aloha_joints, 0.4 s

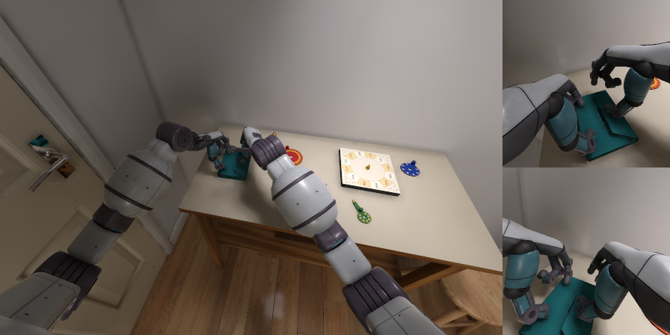R joints 54 7 -44 93 8 -57 48, 780 176 54, 20 41 -89, 96 10 27, 38, tips 23 18 143, 22 98 145, 8 55 93. L joints 41 33 -14 101 45 -66 28, 742 229 33, 0 -43 -90, -100 -1 1, 39, tips 22 -17 143, 22 -98 144, 8 -54 93. Torso joints 480. Base. Head 11 49. Camera 191 15 640, 65 13 -75, 20 -98 0
[0.711, 0.568, -0.246, 1.771, 0.784, -1.160, 0.492, 0.32, 0.022, -0.017, 0.143, 0.022, -0.098, 0.144, 0.008, -0.054, 0.093, 0.942, 0.127, -0.759, 1.626, 0.143, -0.988, 0.843, 0.32, 0.023, 0.018, 0.143, 0.022, 0.098, 0.145, 0.008, 0.055, 0.093, 0.480, 0.000, 0.000, 0.000, 0.200, 0.850]

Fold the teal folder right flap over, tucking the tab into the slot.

[0.709, 0.565, -0.249, 1.763, 0.784, -1.152, 0.484, 0.35, 0.019, -0.016, 0.144, 0.021, -0.101, 0.146, 0.008, -0.054, 0.094, 0.940, 0.125, -0.760, 1.616, 0.140, -0.978, 0.842, 0.32, 0.022, 0.018, 0.143, 0.022, 0.098, 0.145, 0.008, 0.055, 0.093, 0.479, 0.000, 0.000, 0.000, 0.200, 0.849]
